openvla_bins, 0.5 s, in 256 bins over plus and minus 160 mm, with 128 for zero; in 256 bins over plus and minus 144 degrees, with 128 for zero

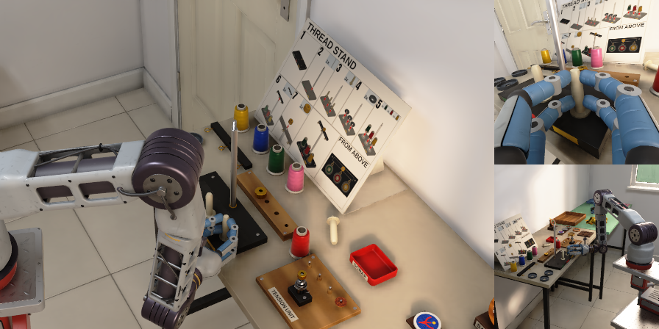R -51 138 1811, 44 -59 67, 89 38 -25, 8, tips 19 -13 145, 18 11 145, -18 15 146, -18 -9 145. Camera 1363, 3 -75 -66

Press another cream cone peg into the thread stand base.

123 131 118 128 128 128 19 128 99 146 128 163 157 128 167 157 128 93 157
